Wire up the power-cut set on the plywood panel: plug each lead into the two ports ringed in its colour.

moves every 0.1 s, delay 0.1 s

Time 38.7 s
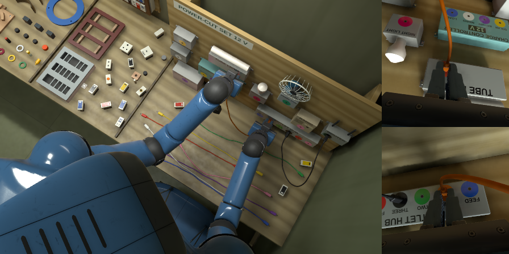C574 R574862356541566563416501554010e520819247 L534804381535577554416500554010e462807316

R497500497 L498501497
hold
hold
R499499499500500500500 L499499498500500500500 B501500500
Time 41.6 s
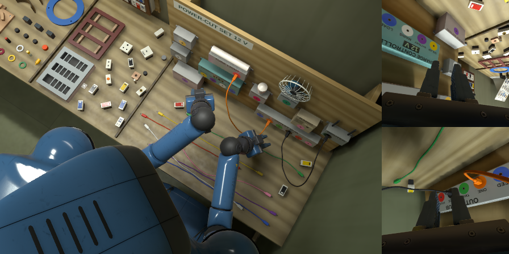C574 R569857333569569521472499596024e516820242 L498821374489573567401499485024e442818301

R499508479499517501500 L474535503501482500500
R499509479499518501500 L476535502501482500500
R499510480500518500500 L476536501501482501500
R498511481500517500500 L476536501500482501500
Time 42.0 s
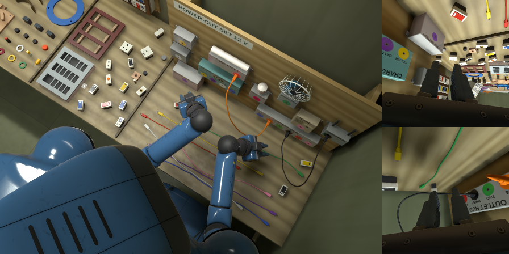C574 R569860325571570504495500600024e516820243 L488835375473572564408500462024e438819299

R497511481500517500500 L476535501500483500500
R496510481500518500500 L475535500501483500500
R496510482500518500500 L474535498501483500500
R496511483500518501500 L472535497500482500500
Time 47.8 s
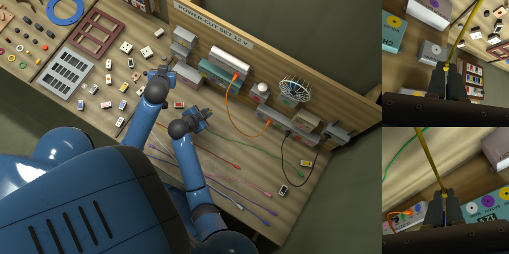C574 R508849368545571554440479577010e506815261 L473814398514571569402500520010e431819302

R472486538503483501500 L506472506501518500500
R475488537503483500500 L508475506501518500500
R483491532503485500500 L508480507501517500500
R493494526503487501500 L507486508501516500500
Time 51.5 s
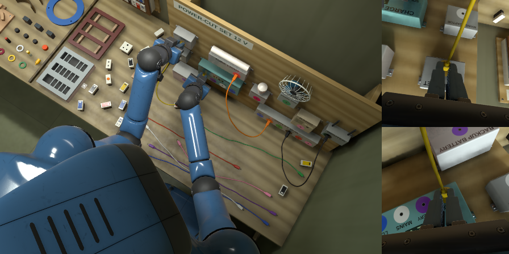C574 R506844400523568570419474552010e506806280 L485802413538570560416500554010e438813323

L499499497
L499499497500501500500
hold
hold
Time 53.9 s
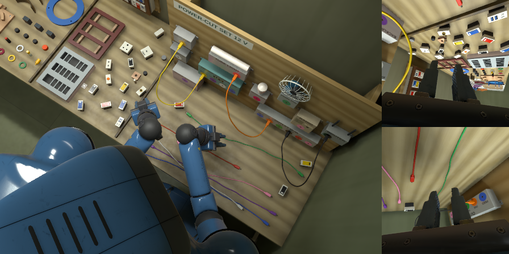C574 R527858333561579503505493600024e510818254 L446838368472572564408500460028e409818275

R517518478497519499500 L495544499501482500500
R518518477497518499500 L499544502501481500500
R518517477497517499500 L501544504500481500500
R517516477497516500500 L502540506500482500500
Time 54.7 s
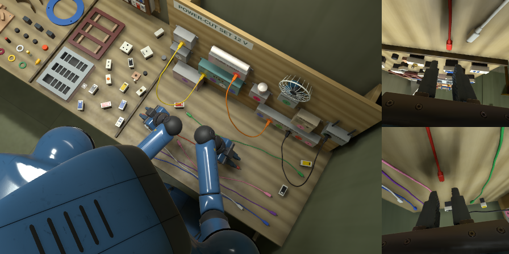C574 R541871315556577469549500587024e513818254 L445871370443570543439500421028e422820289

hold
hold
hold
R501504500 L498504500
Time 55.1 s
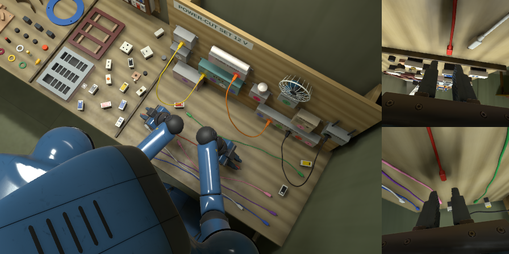C574 R541871314556577468550500586024e513818253 L445872371443571543440501420028e422820289

R502510500499501500500 L496509500
R502517499 L496515501
R501520499500501500500 L496518502500501500500
R500517500 L497516501
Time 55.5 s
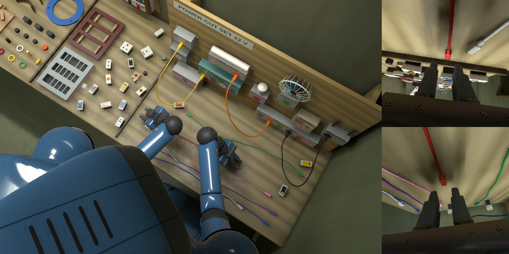C574 R542877313555576467551500586024e514817255 L443877371443571543440500420028e422820289

R500512500 L498511500
R500506500
L500501500
hold
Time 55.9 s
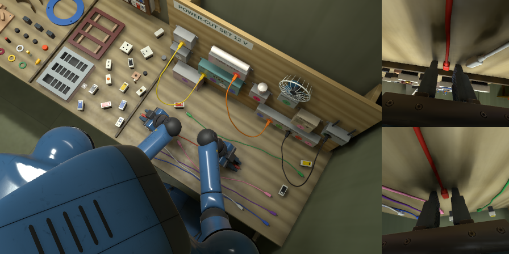C574 R542881314555576467552500586024e513817256 L443881371444571543440500420028e423820290

R500500500500500500476 L500500500500500500472
hold
hold
hold
hold
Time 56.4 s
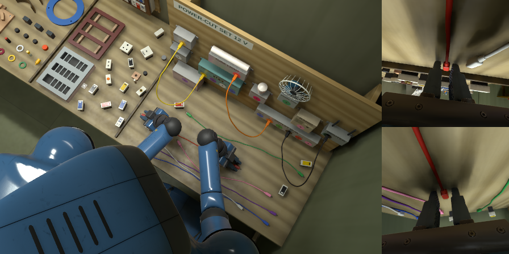C574 R542881314555576467552500586020e513817256 L443881371444570543440500420010e423820290

hold
R500498499 L500498500
R500493500 L500493500
R500487500500499500500 L501487499500501500500
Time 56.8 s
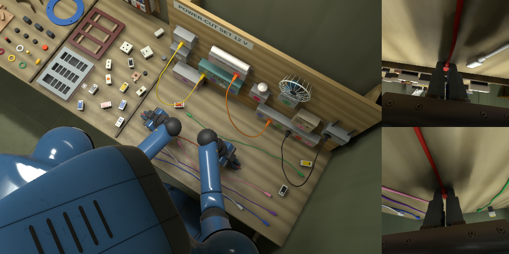C574 R542881314555576467552500586010e514817255 L443881371444571543440501420010e422820289

R502485501500493500500 L506483498499507500500
R505486502500487500500 L514481497499513500500
R509487503500484500500 L525479494499516500500
R514488505500484500500 L535478490498518499500
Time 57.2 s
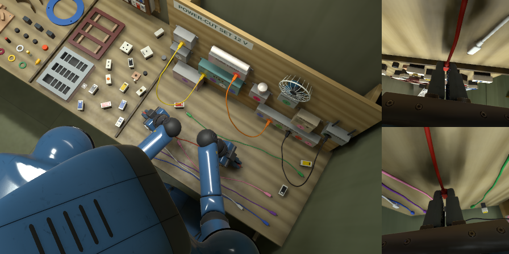C574 R544875314559577474540500592010e514819249 L447873370450571549430500429010e419820286

R518489505499485500500 L542477488498518498500
R520490506499485501500 L545475486498517498500
R521490506500486501500 L545474484497517499500
R522490504500487500500 L544473482497516499500
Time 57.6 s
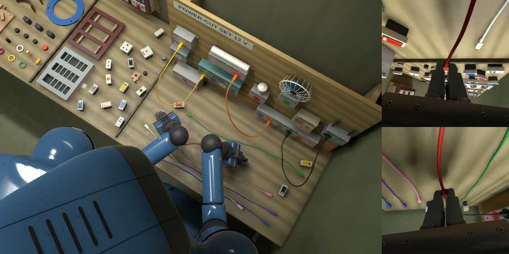C574 R551870317562577488517501598010e515820243 L466862364466574558413499450010e418820287

R522490504500487500500 L543472481498515498500
R522490503500488500500 L542471481498515498500
R523489503500488500500 L542470480498515498500
R523489503500488500500 L542470480498515498500
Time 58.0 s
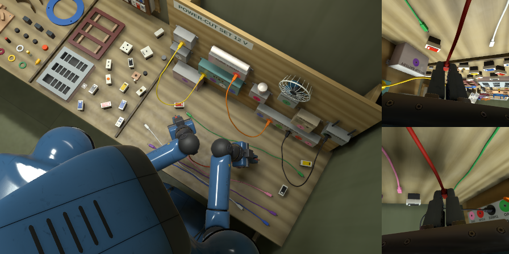C574 R561866318563578500498502600010e515820239 L484850355482576562404500472010e423820290

R524490503500488500500 L541469480499515498500
R524491502500487500500 L540468481500515498500
R525491502500487501500 L541468481500516498500
R525491502501486501500 L541469482500517498500
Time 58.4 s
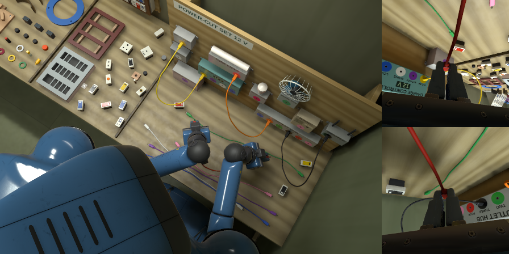C574 R572862319561578512479502598010e515820235 L502836347499577564400503495010e432820292

R526492502501484500500 L542471484502517498500
R526493502501483499500 L543474487503517499500
R524495502501483499500 L542480493503518500500
R521499502501482499500 L539487499503517500500
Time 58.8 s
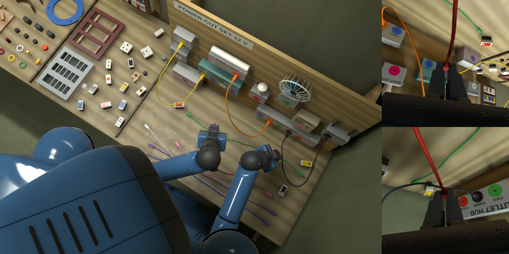C574 R583858320556578527456500590010e515820233 L521824340517575564402504521010e443818293

R518503504501481499500 L536495507504516500500
R514505505501481498500 L534503514504515500500
R511507507501482498500 L531509522504513500500
R509509508501482499500 L528513527503511500500
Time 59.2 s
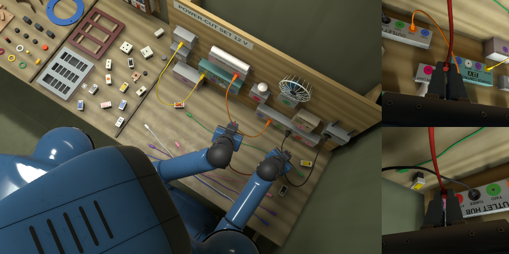C574 R591860322548577543433500574010e515820233 L537823344531572562410501544010e449817295

R507507509500483500500 L524513530502508500500
R506505509500485500500 L520510529501506500500
R506502510500490500500 L515505523
R506501510 L509502516500501500500
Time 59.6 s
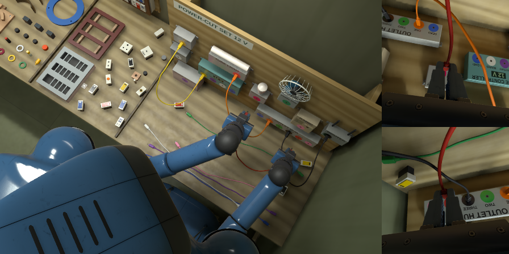C574 R594863326536576554417500556010e518820237 L547828356538570560416500554010e454815300

R504499507500499500500 L503500508
L500500503
hold
hold
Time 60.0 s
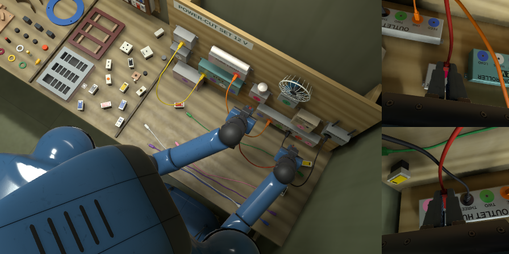C574 R596863328535576554416500555010e520820238 L549828359538571560416500554010e455814301

hold
hold
hold
L499500499
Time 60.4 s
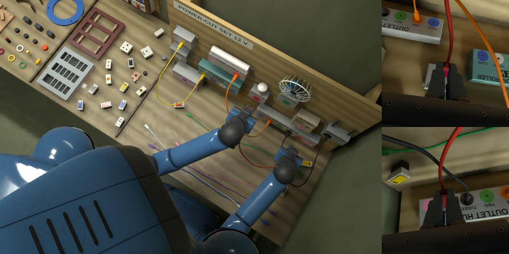C574 R596863328535576554416500555010e520820238 L549828359538571560416500554010e455814301

L499500499
hold
hold
R505500506500500499500 L505500506
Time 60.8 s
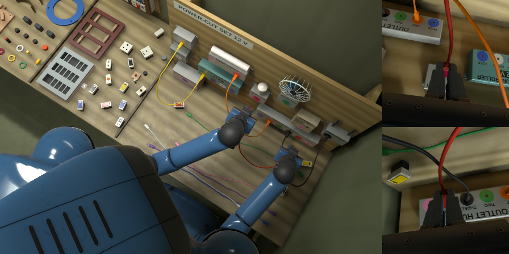C574 R596863328535576554416500555010e520820238 L549828359538570560416500554010e455814301

R510501512 L510500512501501499500
R510501514 L510500513
R508500512 L508501512500500500500
R507499510 L507500511
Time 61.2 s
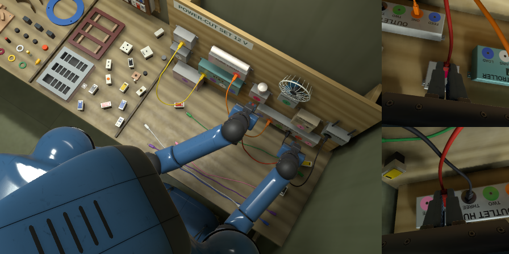C574 R599863333536576554416501555010e523819242 L552828363539570560416500555010e457813302

R506499510 L506499509
R505499509 L505499509
R506499509 L506499509
R508499512 L508499513
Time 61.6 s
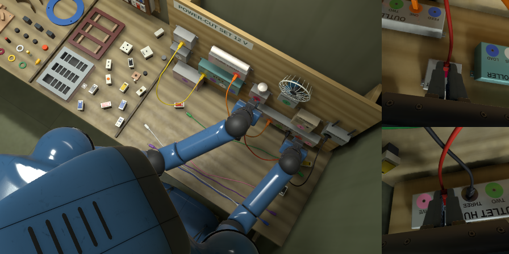C574 R601863336535577554416500555010e527818247 L555828366538571559416500555010e461811305

R510499515 L510499516
R511499518 L512500519
R513500519 L514500521
R512500518503499498500 L513500520
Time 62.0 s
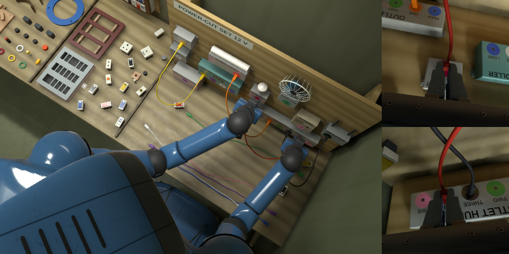C574 R602863338535578552416500555010e529817249 L556828368537572558416499554010e463809306

R511499516 L511500516
R505499506 L505500507
R499499497 L499500498
R497499496 L498500497
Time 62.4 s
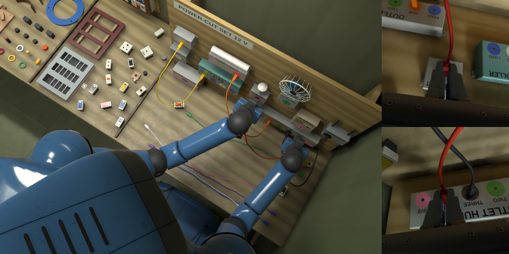C574 R602863338535577554416500554010e529818248 L556828368538571559416499554010e463810306

L498500498
hold
hold
R499499499500500500500 L499499499500500500500 B500500500
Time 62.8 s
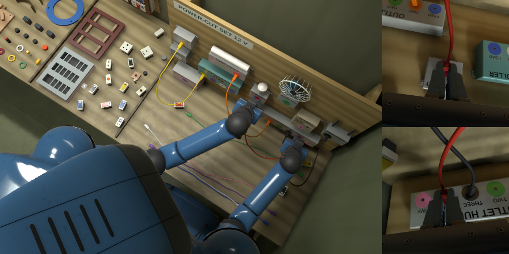C574 R602863338536576555416501554010e527818246 L555828368539570560416500555010e461811305

hold
hold
hold
R499499499500500500514 L499499499500500500514
hold
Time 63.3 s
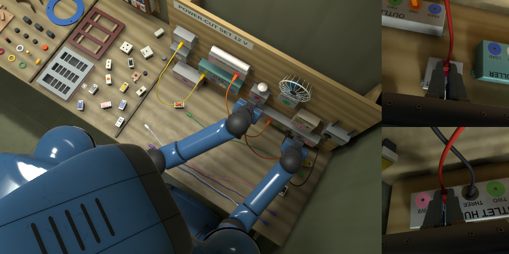C574 R602863338536576554416501554010e527818247 L555828368539570560416500555010e461811305

hold
hold
hold
hold
R499498498 L499498498
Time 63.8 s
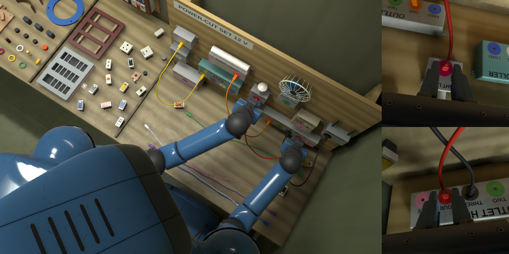C574 R602863337536576554416501554024e527818246 L555828367539570560416500555024e461811305

R496493493 L496494493
R493488489501502500500 L492489487500498500500
R492486487501508499500 L488486481499495500500
R492487485500513499500 L485486475498493499500
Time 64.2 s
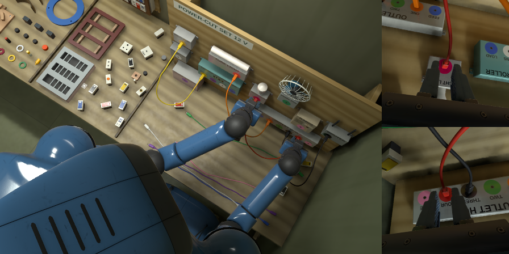C574 R600860334537575554418500557024e523819243 L553825364538570560415500553024e460812303

R493490484500516499500 L482490471497491499500
R493495483500518499500 L479497469496489499500
R493499482500519499500 L476503468495488499500
R493500482500519498500 L473509470495488499500
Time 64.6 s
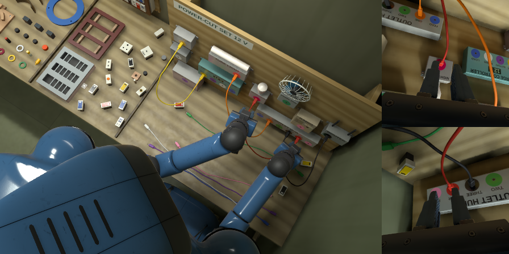C574 R597856327551575543434502575024e518820238 L544822351530573562408504540024e455814298

R492502481499519498500 L470513474495488499500
R491503480500519499500 L467517479494488499500
R490504479500519499500 L466520485494488499500
R490505480500519498500 L465523491495487500500
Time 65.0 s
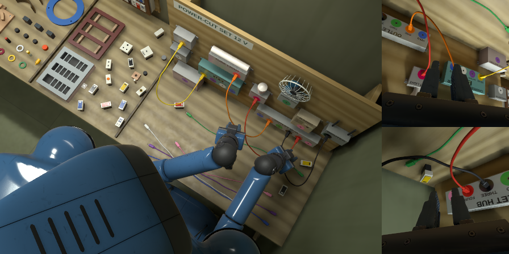C574 R593857318562574526459503591024e515820234 L531828340521577560403509523024e446817294

R490507480500519498500 L464526495496487501500
R489507480500519499500 L464527499496487501500
R488507480500519498500 L464529503496486501500
R488508480500518498500 L464529506496486501500
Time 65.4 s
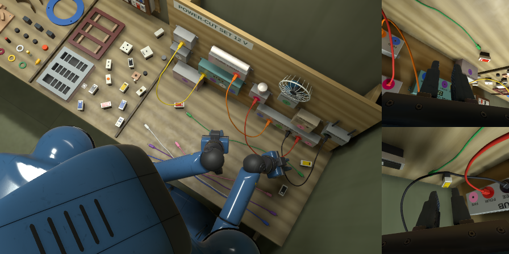C574 R588860309569572507487504599024e515820232 L515839339508581558400509502024e434820293

R488509480500518498500 L464530507497486502500
R487509479500519497500 L465531506497486502500
R486509478501519497500 L468531505497486502500
R485510478501519498500 L469529503497485503500
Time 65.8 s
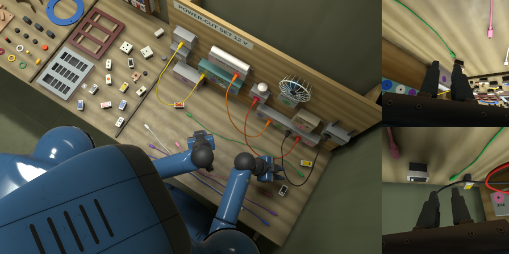C574 R582864300572569487515503599024e515820232 L499853342494584554402506480024e426820291

R485510477501519498500 L470528500498485502500
R486510477501518498500 L472528496498485502500
R486510477500517498500 L474527494497486501500
R487509480500515498500 L478522493497488501500
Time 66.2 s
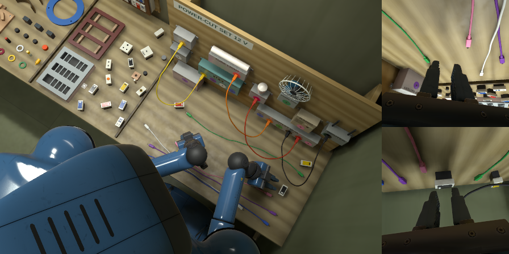C574 R576868290568567469542501591024e515820232 L487866341480585548409502458024e421820290

R491506486500511499500 L485515494498491501500
R495503492500507500500 L492509496499495500500
R498502497 L497504498499498500500
hold
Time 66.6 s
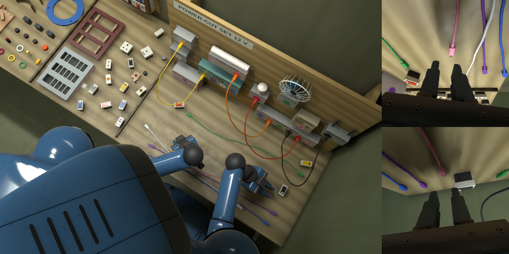C574 R572871285563565459554500584024e515820232 L481872339474586543414500448024e420820290

hold
hold
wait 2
R501500501 L501499501
hold
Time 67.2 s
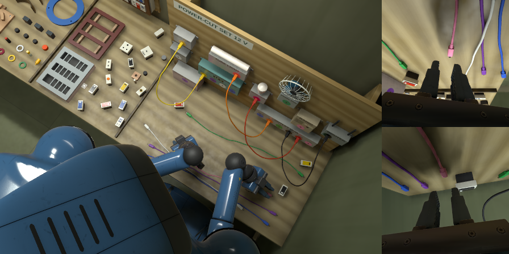C574 R572871285563566459554500584024e515820233 L481872339474587543414500448024e420820290

hold
hold
R501504499500499500500 L498504498500498500500
R502509499500498500500 L497509496500496500500
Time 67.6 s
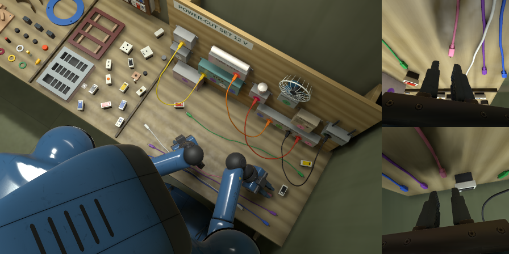C574 R573872285563566459554500584024e515820233 L481872339473587542415500447024e420820290

R502515499500497500500 L497515496500494500500
R502520499500496500500 L498520497500493500500
R502518500 L499519498500495500500
R501513500 L500514499
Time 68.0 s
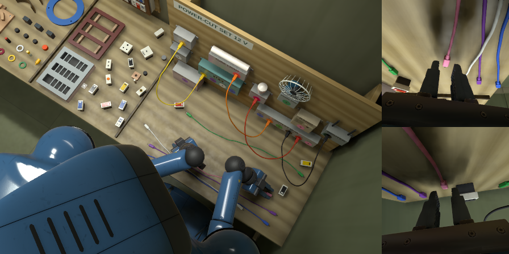C574 R574879284565565462550500586024e515820232 L480880338470586540420500440024e422820290

R500507500 L499507500
L499502500
hold
R500499500500500500476 L500500499500500500476
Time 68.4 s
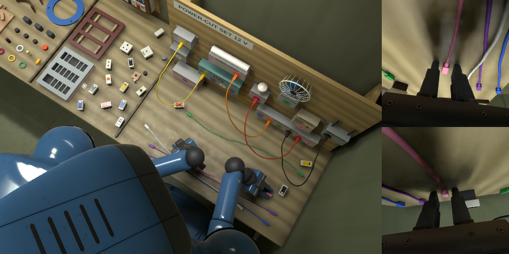C574 R574881284565566462550500586024e515820233 L479882338470586540420500440024e422820290

R500500500
hold
hold
L500499500
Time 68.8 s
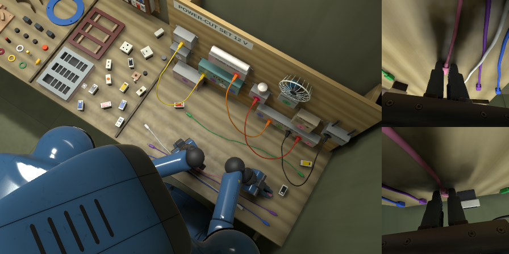C574 R574881285565565462550500586010e515820233 L480882338470586540420500440010e422820290

hold
R500498500 L500498500
R500493500 L500493500
R500487500500499500500 L501487500500501499500
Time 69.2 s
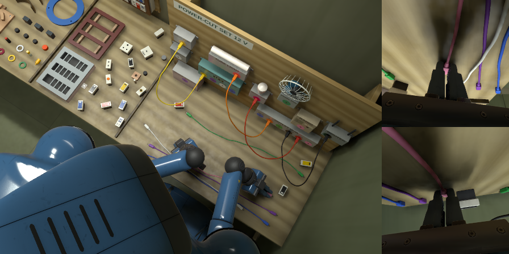C574 R574880285565566462550500586010e515820233 L480881338470586540420500440010e422820290

R500483501499494499500 L504482499500505495500
R501482502498489499500 L509479497500510491500
R501482504497487498500 L516477496500513488500
R501483508496487498500 L522476495500514487500
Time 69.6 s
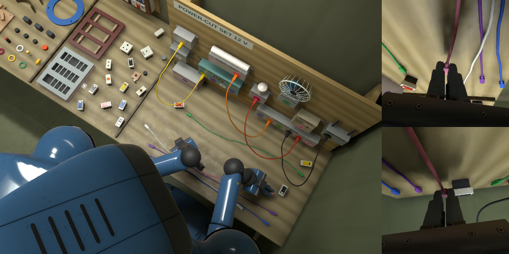C574 R574872286571564470538502593010e514820227 L484872337486589543414510451010e416820288

R502485510496487498500 L525475495500514488500
R502486513496487498500 L527475495499514488500
R503487514496487498500 L528475496499514488500
R503488515496486499500 L528474497499514488500
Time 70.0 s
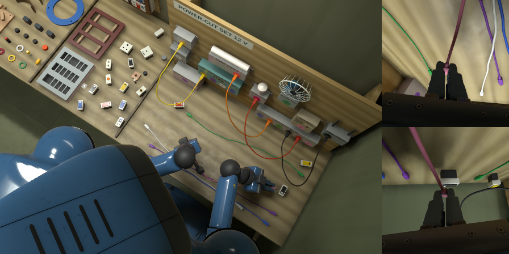C574 R575866290577560479521507597010e513820225 L494862334509590542408524468010e413819288

R503490515496486499500 L528475497498514488500
R503490516496486498500 L528475497498514487500
R504492517496486499500 L529475498499514487500
R506493518496486499500 L531476499499514487500
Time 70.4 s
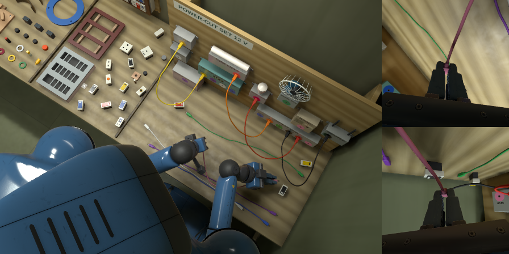C574 R576862298581558494498514599010e513820224 L508850333537586534410543489010e413819287

R507494518497485499500 L533477500499513486500
R508495518497483500500 L535478499499513486500
R510497517496483500500 L538480499499513486500
R512498517496482500500 L541482498500512486500
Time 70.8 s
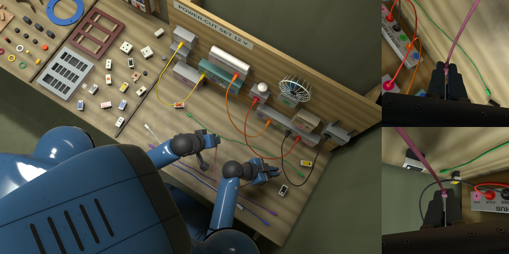C574 R580860306581558510474519595010e512820223 L523840332560577523420560505010e419820289

R514499517497482500500 L545485498500511485500
R516501516497482501500 L548488497500511486500
R517502514497481501500 L551491496501510487500
R519502513497482501500 L554493495501509487500
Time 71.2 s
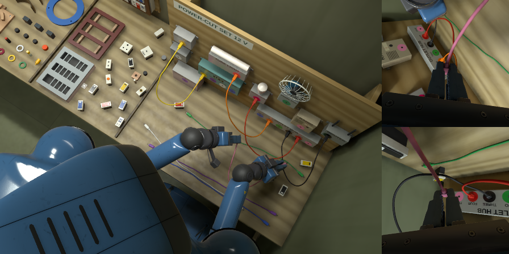C574 R587860313575560529449523583010e510819223 L544835331577562512436575517010e429820293

R519503511498483501500 L556497494501508488500
R519503509498484501500 L556499495501507490500
R520503508498485501500 L555502495501506492500
R520503508498485500500 L554504496501505493500
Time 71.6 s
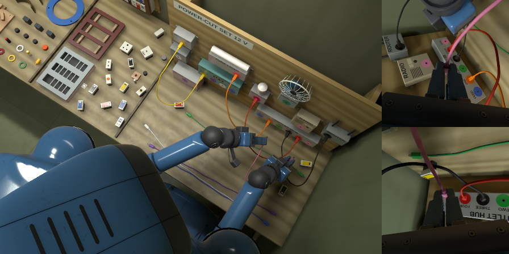C574 R596861317564562545430524567010e510820227 L569834329587549504451584525010e444818299

R519503508498486500500 L551505499501503494500
R518502508498488500500 L546505502501502496500
R513501509499492500500 L531503506501501498500
R508500511 L515501509
